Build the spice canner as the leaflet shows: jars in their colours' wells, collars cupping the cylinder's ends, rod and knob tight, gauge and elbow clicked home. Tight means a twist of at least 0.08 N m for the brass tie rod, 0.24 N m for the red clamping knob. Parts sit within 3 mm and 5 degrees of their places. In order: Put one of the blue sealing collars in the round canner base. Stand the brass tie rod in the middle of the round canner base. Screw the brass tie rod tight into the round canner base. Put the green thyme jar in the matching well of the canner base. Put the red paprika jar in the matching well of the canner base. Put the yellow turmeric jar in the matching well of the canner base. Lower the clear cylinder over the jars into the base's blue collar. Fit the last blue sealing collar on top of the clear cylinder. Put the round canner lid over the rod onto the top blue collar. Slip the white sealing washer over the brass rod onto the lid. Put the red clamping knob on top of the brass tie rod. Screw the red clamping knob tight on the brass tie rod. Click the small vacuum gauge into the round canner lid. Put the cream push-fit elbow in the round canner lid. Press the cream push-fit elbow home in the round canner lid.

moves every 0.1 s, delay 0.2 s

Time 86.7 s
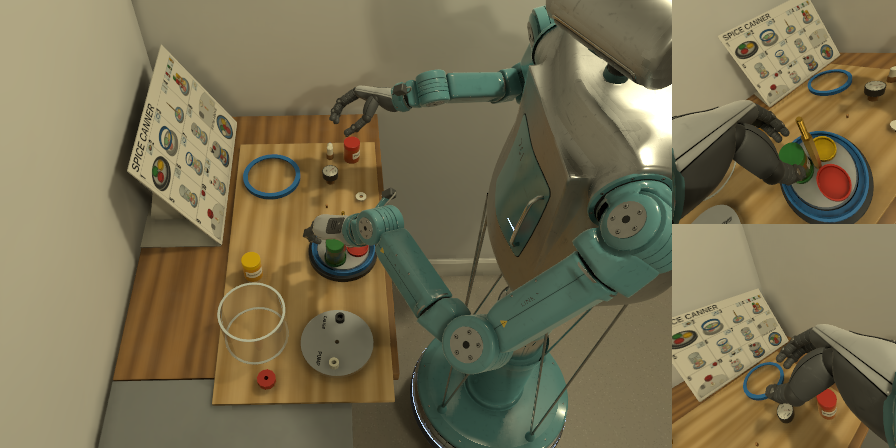C552 R510749520432561458448500585048t515516624i524579625m506579625e623734544 L503765453506595532597502475052t515487625i521420625m504420625e560726367

R516537531504501495500 L500460500
R515533529504501495500 L500474500
R512525521503500496500 L500488500
R507516513501500497500
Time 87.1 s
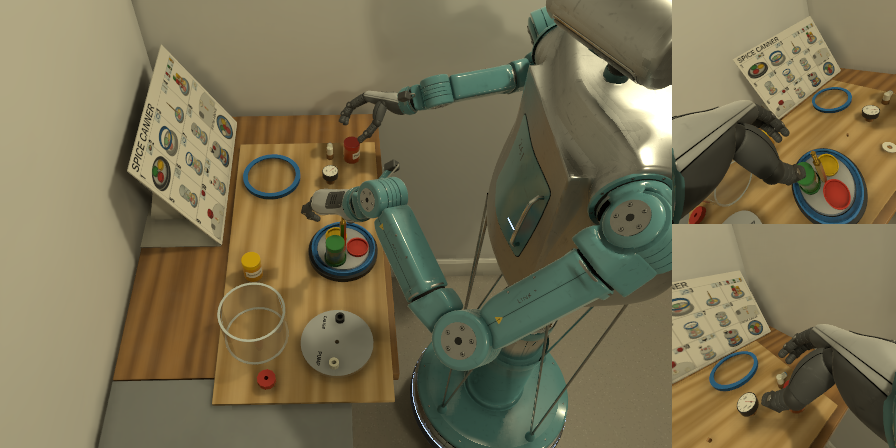C552 R517765533437568462449500586060t515509624i524584625m506584625e631730548 L503747453506595532597502475052t515487625i521420625m504420625e555720367

R503508506 L500500500
R501503503
hold
hold
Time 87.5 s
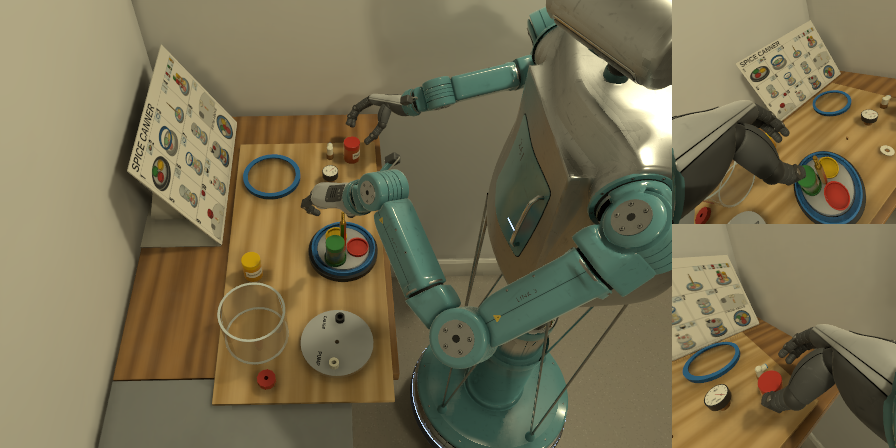C552 R519771538439570463449501586060t515509624i524584625m506584625e632728548 L503745453506595532597502475052t515487625i521420625m504420625e554720367

hold
R497506498
R494513496
R492517495
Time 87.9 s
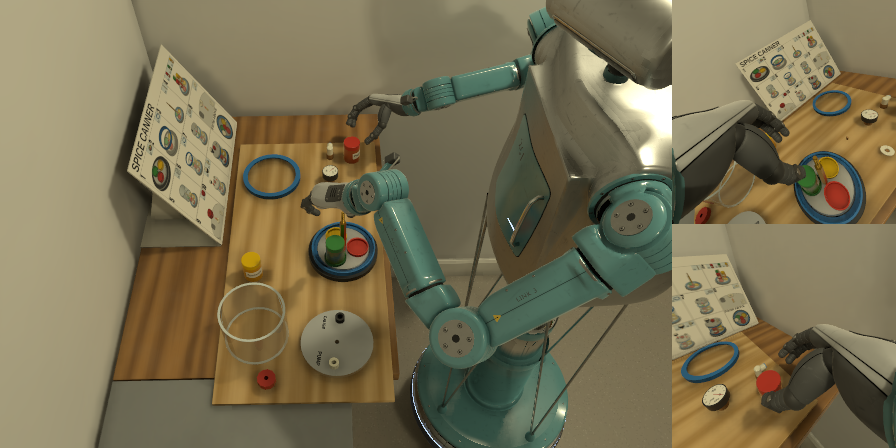C552 R519772538439571464449501586060t515509624i524584625m506584625e632729548 L503745453506595532597502475052t515487625i521420625m504420625e554720367

R492518495
R493516496501500500500
R495512497
R498507498
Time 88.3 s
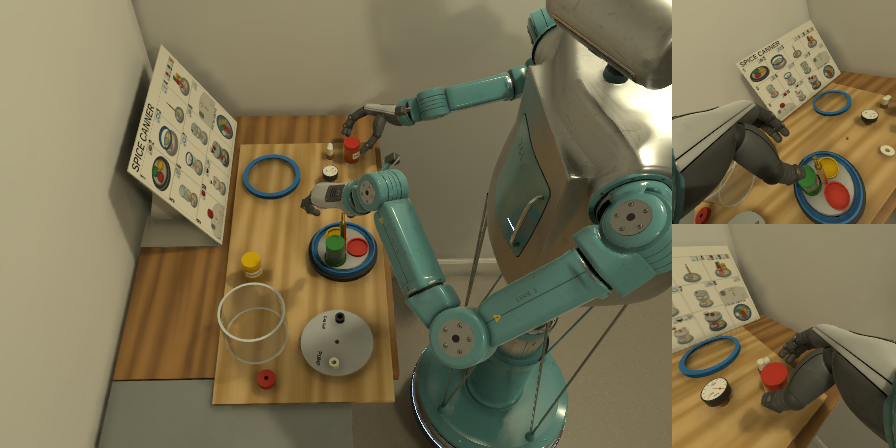C552 R516779536439571464449500586060t515509624i524584625m506584625e629734543 L503745453506595532597502475052t515487625i521420625m504420625e554720367

hold
hold
Rt500504500i500497500m500497500
Rt500506500i500495500m500495500
Ri500495500m500495500
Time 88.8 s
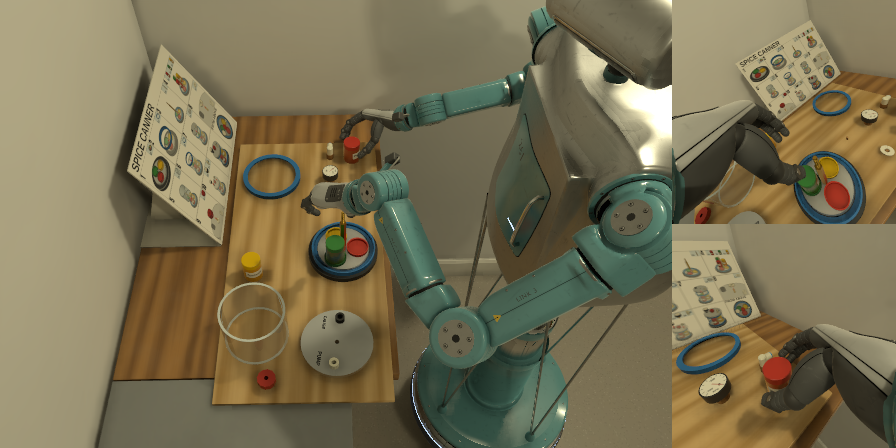C552 R515781536439571464449500586060t515509624i524584625m506584625e628735542 L503745453506595532597502475052t515487625i521420625m504420625e554720367

Rt500505500i500495500m500495500
Rt500504500i500495500m500495500
Rt500504500i500495500m500495500
Rt500504500i500495500m500495500
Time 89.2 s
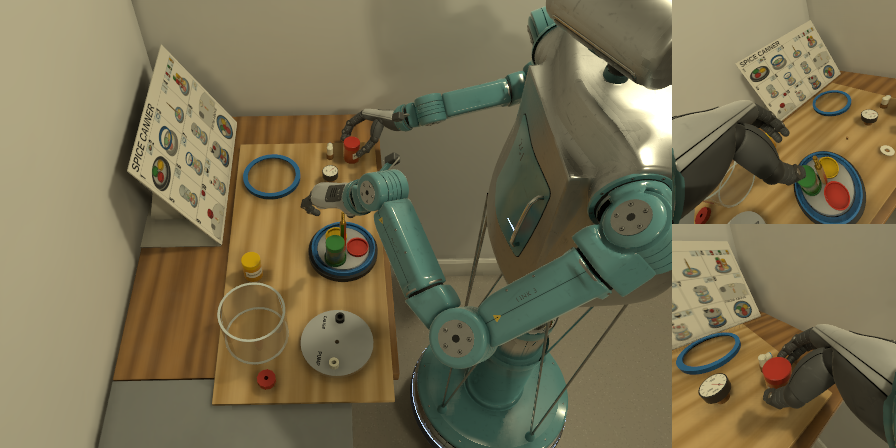C552 R515781536439571464449500586046t515516624i524578625m506578625e628735542 L503745453506595532597502475052t515487625i521420625m504420625e554720367

Rt500504500i500495500m500495500
Rt500504500i500495500m500495500
Rt500499500i499500500m500498500
Rt501505499i499498499m500498499
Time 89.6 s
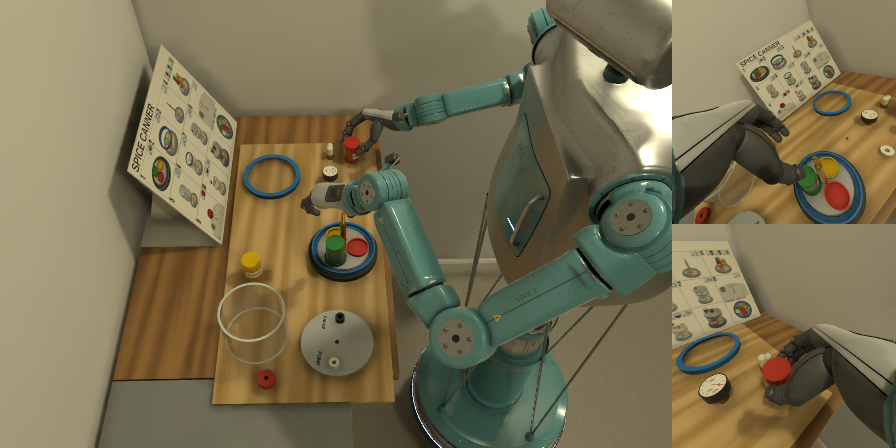C552 R515781536439571464449500586038t515519624i524573626m506573626e628735542 L503745453506595532597502475052t515487625i521420625m504420625e554720367

Rt501512498i499495499m500496498
Rt501517497i500492499m500493498
Rt501515497
Rt501515497i499491498m500492498
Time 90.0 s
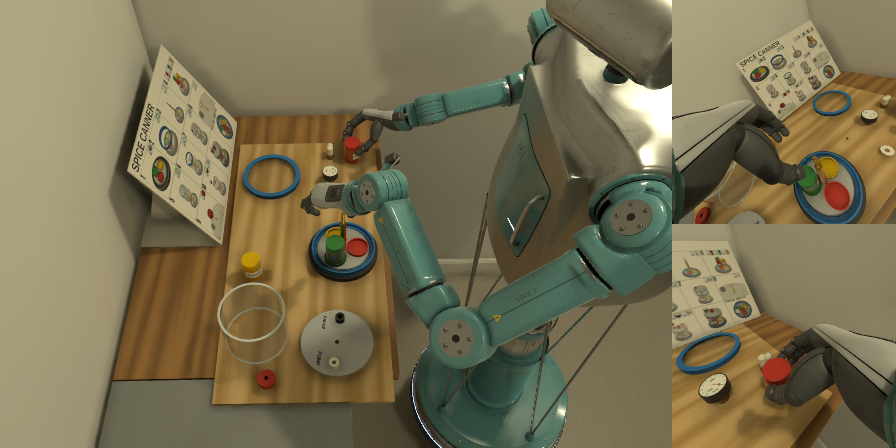C552 R515781536439571464449500586036t515521624i524572625m506572625e628735542 L503745453506595532597502475052t515487625i521420625m504420625e554720367

Rt501515497
hold
hold
R500494500e499496507
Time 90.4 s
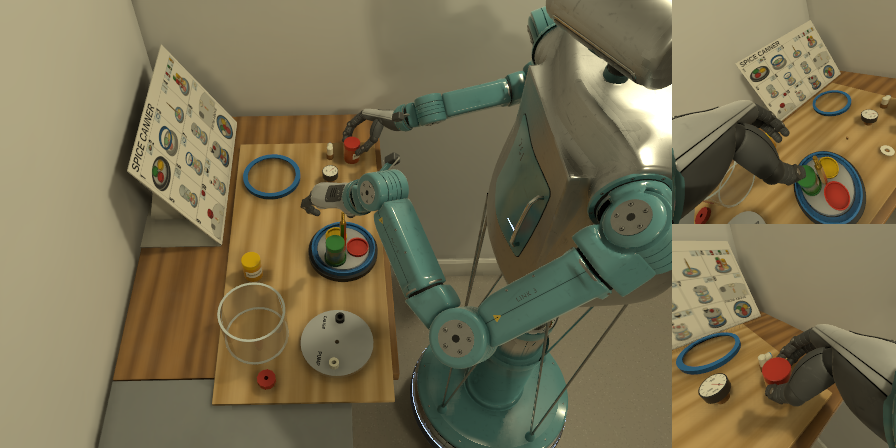C552 R515781536439571464449500586036t515521624i524572625m506571625e628735542 L503745453506595532597502475052t515487625i521420625m504420625e554720367

R500488499e499494508
R500483489
R500482477 L500500500
R501483464
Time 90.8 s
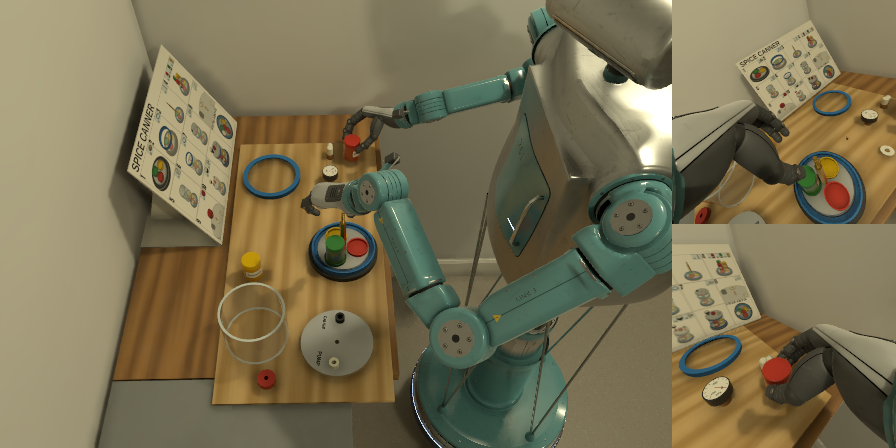C552 R515776534439571464449500586036t515521624i524572625m506571625e628733544 L503745453506595532597502475052t515487625i521420625m504420625e554720367

R501485455e497515478
R501488451e495517473
R501491450e494517468
R501495449e495516464
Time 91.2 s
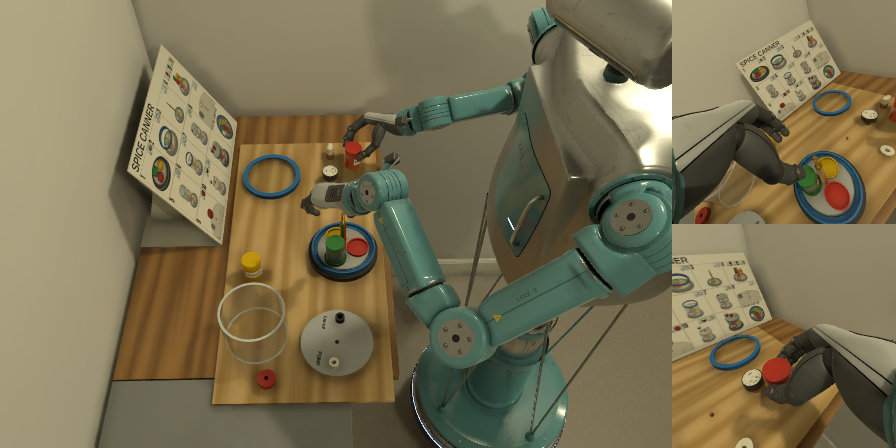C552 R515770517439571464449500586036t515521624i524572625m506571625e627739535 L503745453506595532597502475052t515487625i521420625m504420625e554720367

R501498448e495514462
R502500448e494512463
R502500448e488509475
R501500449e479507487
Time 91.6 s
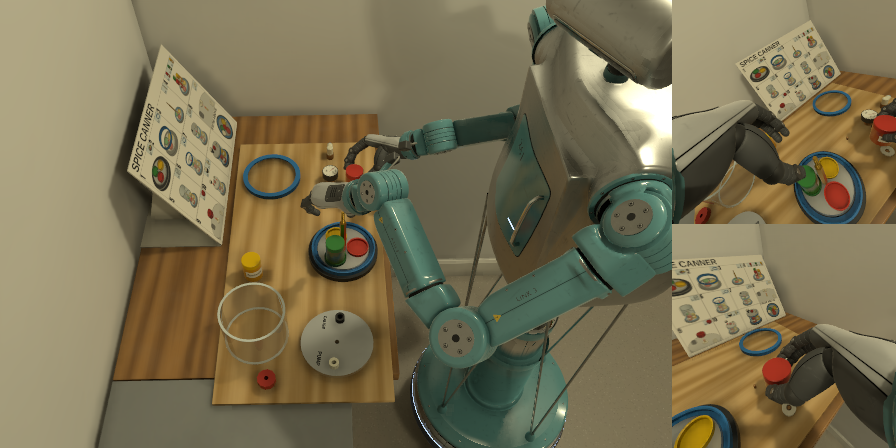C552 R516769495439571464449500586036t515521624i524572625m506571625e625745519 L503745453506595532597502475052t515487625i521420625m504420625e554720367

R501500449e473505492
R502500449e469504491
R502501450e467503489
R501505459e472502490
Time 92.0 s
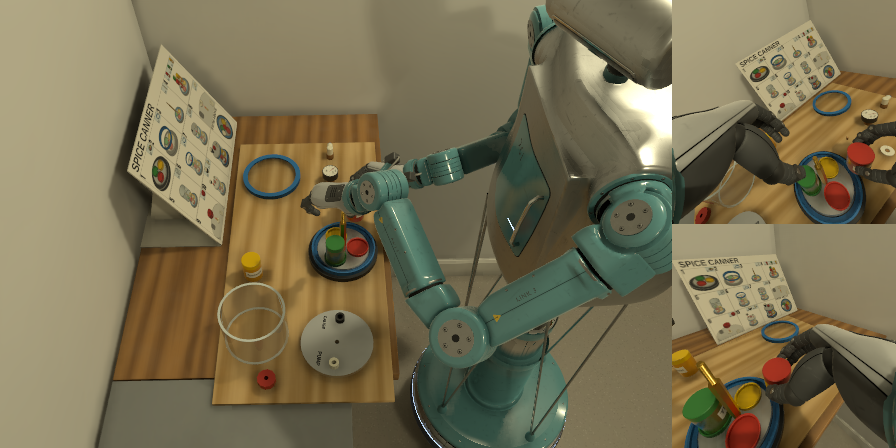C552 R516769473439571465450500586036t515521624i524572625m506571625e614748514 L503745453506595532597502475052t515487625i521420625m504420625e554720367

R501508471e480501492
R501506485e489500495
R501503494
hold
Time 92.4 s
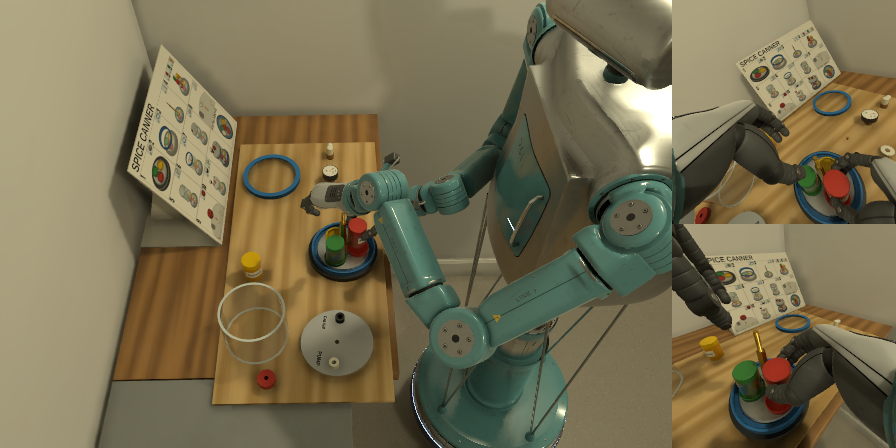C552 R517771460439571465449500586036t515521624i524572625m506571625e605748510 L503745453506595532597502475052t515487625i521420625m504420625e554720367

hold
R500500500
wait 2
R500502500500500498500
R500504501500500497500
R500506501
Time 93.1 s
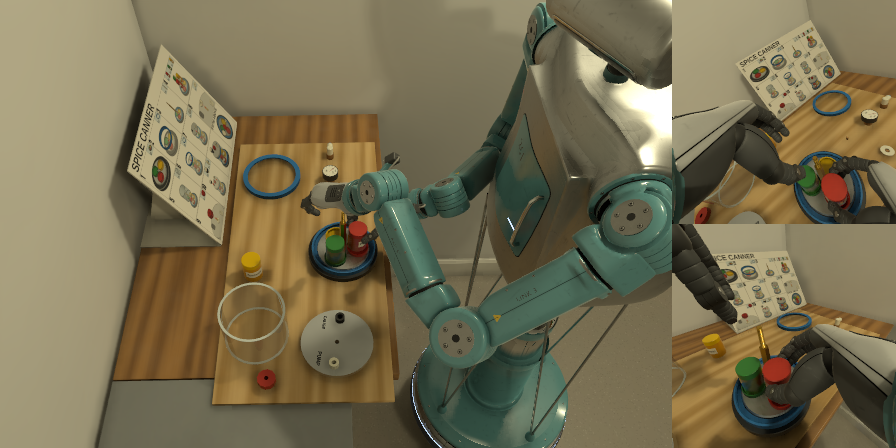C552 R517772460439571464449500586036t515521624i524572625m506571625e605748510 L503745453506595532597502475052t515487625i521420625m504420625e554720367

R500507501
R500507500
R500506500
R500504500
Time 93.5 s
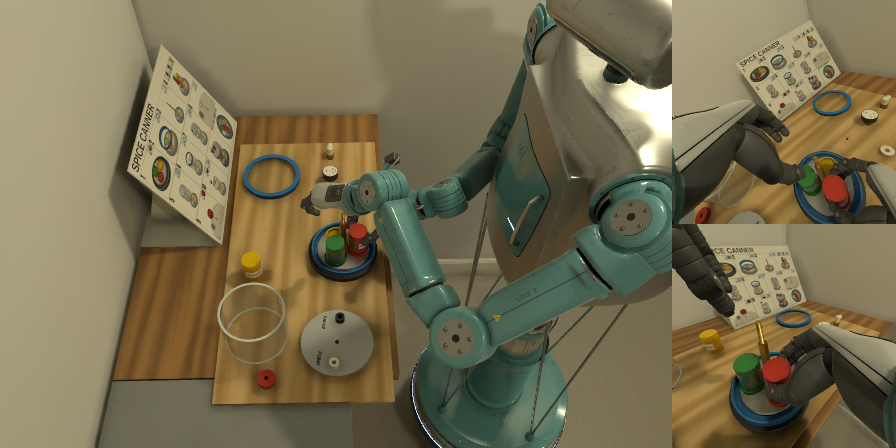C552 R517774460441572464449501586036t515521624i524572625m506571625e605748510 L503745453506595532597502475052t515487625i521420625m504420625e554720367

hold
hold
Rt501508499i500496500m500496499
Rt499500500i500499500m500499500
Rt500499500i500501500m500501500
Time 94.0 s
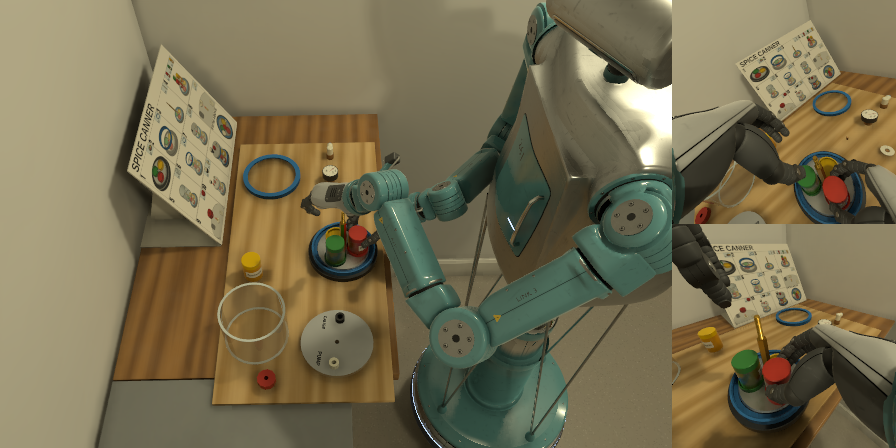C552 R517776460441572464449501586039t515519624i524573625m507572625e606748510 L503745453506595532597502475052t515487625i521420625m504420625e554720367

Rt500499500i500502500m500502500
Rt500499500i500503500m500503500
Rt500498500i500503500m500503500
Rt500493500i500506500m500507500
Rt500495500
Ri500504500
hold
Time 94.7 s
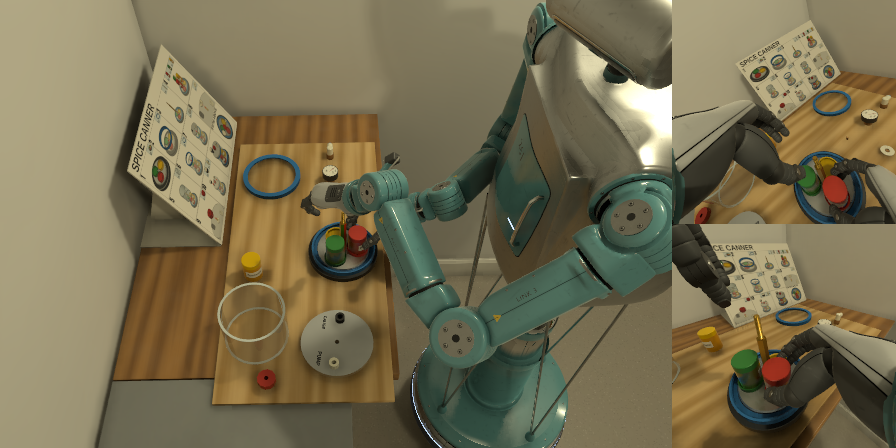C552 R517776460441572464449501586050t515514624i524578626m507579626e606748510 L503745453506595532597502475052t515487625i521420625m504420625e554720367

hold
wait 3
R502495501
R505489503
R508481505
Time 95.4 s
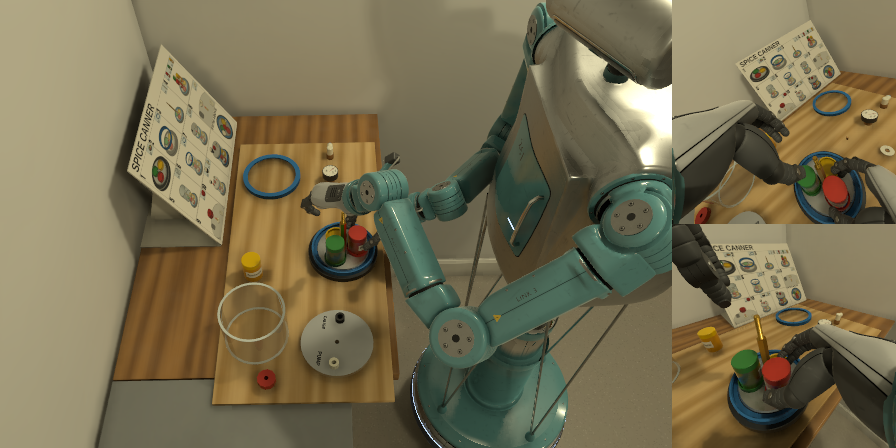C552 R517775460441572464449501586052t515513624i524580626m507580625e606748510 L503745453506595532597502475052t515487625i521420625m504420625e554720367

R510474506e503500506
R508466505e498500502
R504460502e493500496
R501458500e490500490
